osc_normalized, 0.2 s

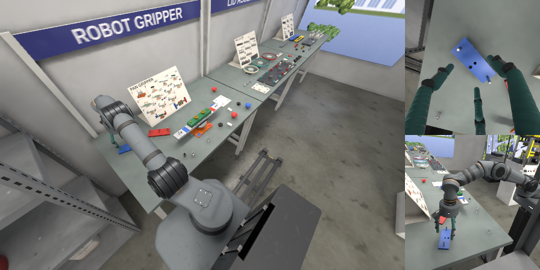R 709 37 62, 0 0 -100, 93 -36 0, 95. Base. Camera -8 113 793, 44 -47 -77, -73 -69 0

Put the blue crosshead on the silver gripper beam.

[-0.009, 0.008, -0.135, 0.001, -0.001, -0.014, -0.49, 0.000, 0.000, 0.000]
